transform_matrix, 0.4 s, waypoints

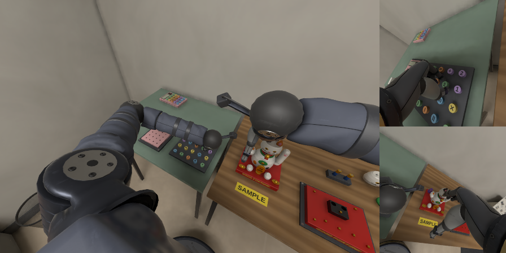R 433 85 270, 0 0 -100, 100 0 0, 96, tips 15 -12 123, 21 106 124, 4 106 125, -13 107 122, -28 104 102. L 482 296 31, 2 2 -100, -56 -83 -3, 5, tips 15 -32 124, 16 -60 125, 6 -44 72, -10 -40 64, -21 -39 58. Base. Camera 111 56 601, 53 49 -69, 67 -74 0
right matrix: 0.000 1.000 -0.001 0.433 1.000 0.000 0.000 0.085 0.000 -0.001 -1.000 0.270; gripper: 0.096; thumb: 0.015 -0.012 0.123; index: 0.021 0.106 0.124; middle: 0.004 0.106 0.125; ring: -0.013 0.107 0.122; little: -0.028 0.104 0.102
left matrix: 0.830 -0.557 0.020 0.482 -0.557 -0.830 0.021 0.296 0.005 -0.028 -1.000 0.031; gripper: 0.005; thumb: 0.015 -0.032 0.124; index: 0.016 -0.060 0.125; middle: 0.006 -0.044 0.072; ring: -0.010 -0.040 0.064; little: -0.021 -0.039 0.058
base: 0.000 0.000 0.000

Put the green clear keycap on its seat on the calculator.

right matrix: 0.000 1.000 0.000 0.433 1.000 0.000 0.000 0.085 0.000 0.000 -1.000 0.270
left matrix: 0.794 -0.607 0.022 0.480 -0.608 -0.794 0.020 0.304 0.005 -0.029 -1.000 0.054; gripper: 0.000; thumb: 0.016 -0.047 0.119; index: 0.018 -0.046 0.120; middle: 0.006 -0.044 0.068; ring: -0.010 -0.040 0.061; little: -0.020 -0.040 0.055
